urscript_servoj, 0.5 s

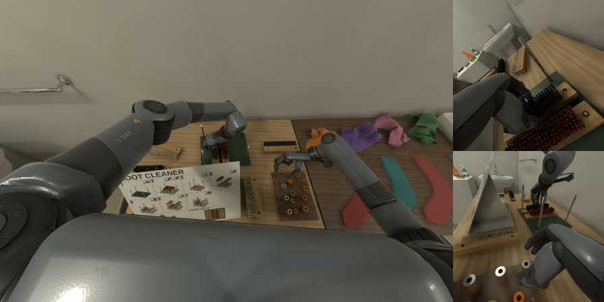R joints 4 46 -19 94 93 -77 -41, 403 -239 79, -46 26 -85, 49 87 0, 49, tips 17 14 124, 26 79 125, 6 79 125, -13 40 67. L joints 69 14 -97 44 -109 90 -30, 536 97 55, 0 0 -100, 16 -99 0, 28, tips 17 -25 123, 26 -70 124, 6 -70 124, -14 -43 56. Torso joints 783. Base. Head 4 60. Camera 117 4 740, 50 3 -87, 7 -100 0
servoj([0.0702, 0.8077, -0.3244, 1.6408, 1.6244, -1.3417, -0.7234]) # right
rq_move(124) # right
set_thumb([0.017, 0.014, 0.124]) # right
set_index([0.026, 0.079, 0.125]) # right
set_middle([0.006, 0.079, 0.125]) # right
set_ring([-0.013, 0.040, 0.067]) # right
servoj([1.2087, 0.2423, -1.6962, 0.7613, -1.8964, 1.5701, -0.5241]) # left
rq_move(180) # left
set_thumb([0.017, -0.025, 0.123]) # left
set_index([0.026, -0.070, 0.124]) # left
set_middle([0.006, -0.070, 0.124]) # left
set_ring([-0.014, -0.043, 0.056]) # left
set_torso([0.783])
set_base([0.000, 0.000, 0.0000])
set_head([0.0696, 1.0476])

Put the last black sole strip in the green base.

servoj([0.0709, 0.8076, -0.3246, 1.6395, 1.6245, -1.3421, -0.7239]) # right
rq_move(123) # right
set_ring([-0.013, 0.041, 0.066]) # right
servoj([1.2551, 0.3084, -1.6837, 0.8740, -1.8698, 1.6206, -0.5002]) # left
rq_move(169) # left
set_thumb([0.017, -0.023, 0.123]) # left
set_index([0.026, -0.071, 0.124]) # left
set_middle([0.006, -0.071, 0.124]) # left
set_ring([-0.014, -0.040, 0.061]) # left
